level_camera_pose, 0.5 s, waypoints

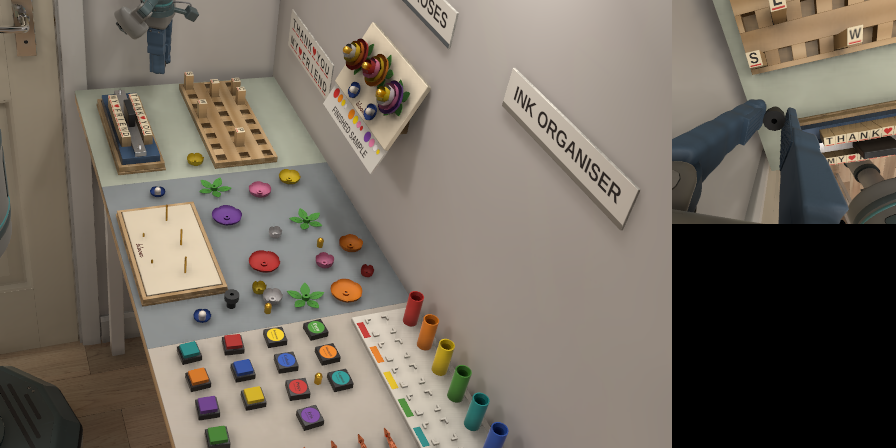R -270 949 1693, 1 100 0, -13 0 -99, 24. Base. Camera 1886, 8 62 78, 99 -13 0
R433737673501600500487500401024 B500500500

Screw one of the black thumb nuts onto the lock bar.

R422737663500600500541500409000
